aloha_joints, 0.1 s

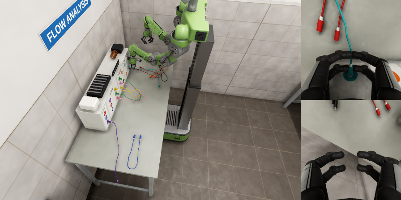R joints 32 -19 77 55 119 149 54, 416 -413 201, 1 0 -100, 84 54 1, 27, tips 18 -22 130, 18 22 130, -18 21 130, -18 -21 130. L joints -38 29 20 38 146 99 98, 529 -129 53, 11 0 -99, -1 100 0, 0, tips 18 6 132, 18 -4 131, -18 -11 130, -18 11 130. Torso joints 846. Base. Camera 90 1252 1284, 11 -62 -78, -98 -18 0
[-0.655, 0.507, 0.348, 0.666, 2.545, 1.722, 1.713, 0.00, 0.018, 0.006, 0.132, 0.018, -0.004, 0.131, -0.018, -0.011, 0.130, -0.018, 0.011, 0.130, 0.562, -0.338, 1.346, 0.967, 2.083, 2.595, 0.951, 0.21, 0.018, -0.022, 0.130, 0.018, 0.022, 0.130, -0.018, 0.021, 0.130, -0.018, -0.021, 0.130, 0.846, 0.000, 0.000, 0.000]

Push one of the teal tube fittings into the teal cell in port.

[-0.645, 0.541, 0.332, 0.646, 2.550, 1.705, 1.711, 0.00, 0.018, -0.021, 0.104, 0.018, 0.034, 0.088, -0.018, 0.026, 0.093, -0.018, -0.026, 0.093, 0.560, -0.330, 1.340, 0.963, 2.084, 2.593, 0.954, 0.21, 0.018, -0.021, 0.130, 0.018, 0.021, 0.130, -0.018, 0.022, 0.130, -0.018, -0.021, 0.131, 0.846, 0.000, 0.000, 0.000]
